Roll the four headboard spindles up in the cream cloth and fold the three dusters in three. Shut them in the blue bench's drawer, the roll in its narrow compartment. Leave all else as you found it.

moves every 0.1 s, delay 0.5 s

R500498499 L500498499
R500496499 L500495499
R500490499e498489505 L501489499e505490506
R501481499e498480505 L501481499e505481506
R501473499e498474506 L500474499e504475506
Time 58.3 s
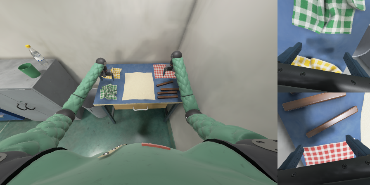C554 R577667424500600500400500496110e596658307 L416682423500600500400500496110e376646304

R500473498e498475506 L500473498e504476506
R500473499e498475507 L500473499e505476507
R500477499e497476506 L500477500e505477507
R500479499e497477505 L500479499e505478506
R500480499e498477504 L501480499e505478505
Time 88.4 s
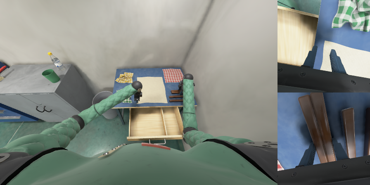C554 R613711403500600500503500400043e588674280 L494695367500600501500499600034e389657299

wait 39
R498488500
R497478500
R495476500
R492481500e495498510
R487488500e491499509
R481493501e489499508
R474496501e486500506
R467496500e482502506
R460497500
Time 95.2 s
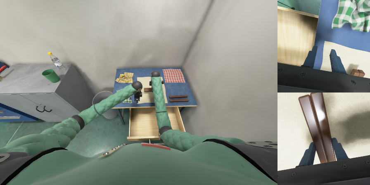C554 R536705407500600500501500400043e547676283 L494695367500600501500499600034e390657298

hold
hold
hold
hold
hold
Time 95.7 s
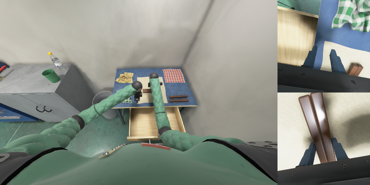C554 R534710407500600500501500400043e546676282 L494695367500600501500499600034e390657298

R502497499
hold
hold
hold
hold
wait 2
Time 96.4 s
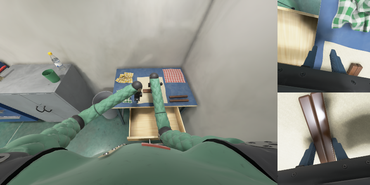C554 R534710406500600500501500400043e546676282 L494695367500600501500499600034e390657298

hold
hold
hold
hold
hold
hold
hold
hold
hold
hold
hold
hold
hold
hold
hold
hold
hold
hold
hold
hold
hold
hold
hold
hold
hold
hold
hold
hold
hold
hold
hold
R500499499
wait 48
R501498499500500500515
hold
hold
hold
R500498500
R501491500
R502482499500500500504
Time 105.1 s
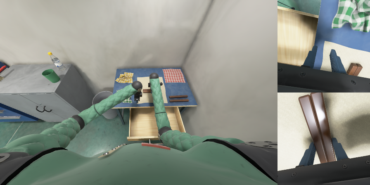C554 R534710406500600500501500400043e546676282 L494695367500600501500499600034e390657298

R503477499e497497508
R504478498500500500504
R508484497
R514491496500499500505
R522495493
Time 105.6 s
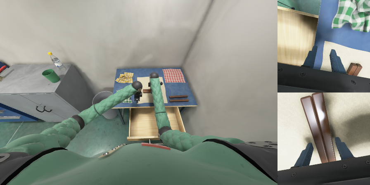C554 R534708407500600500501500400062e546676282 L494695367500600501500499600034e390657298

R530496489500499500504
R538497486
R543497485500500501504e522503492
R547497483500500500500e523503491
R549497482500499500504e526503490
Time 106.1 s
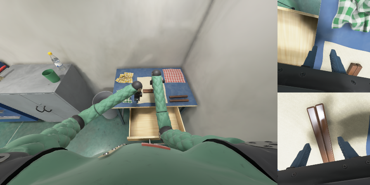C554 R539700406500600500501500400071e548676283 L494695367500600501500499600034e390657299

R550497482e528502490
R551498481500499500505e528501489
R550498481e528500490
R545499482500499500504e526500491
R543498484e524499493
